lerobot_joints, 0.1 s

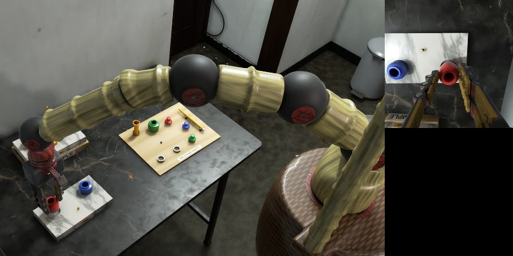R joints -48 60 15 51 0 53 39, 557 585 832, 0 1 -100, -15 99 1, 39. Torso joints 266. Base. Camera -181 818 1899, 49 -50 -71, -63 -77 11
{"j1.pos": -47.9, "j2.pos": 59.6, "j3.pos": 15.5, "j4.pos": 51.2, "j5.pos": 0.1, "j6.pos": 52.8, "j7.pos": 39.3, "grip.pos": 29, "t1.pos": 265.7, "forward.pos": 0.0, "left.pos": 0.0, "turn_left.pos": 0.0}

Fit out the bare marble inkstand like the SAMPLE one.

{"j1.pos": -47.8, "j2.pos": 60.4, "j3.pos": 16.0, "j4.pos": 51.0, "j5.pos": 0.2, "j6.pos": 51.2, "j7.pos": 39.2, "grip.pos": 24, "t1.pos": 265.6, "forward.pos": 0.0, "left.pos": -0.1, "turn_left.pos": 0.0}
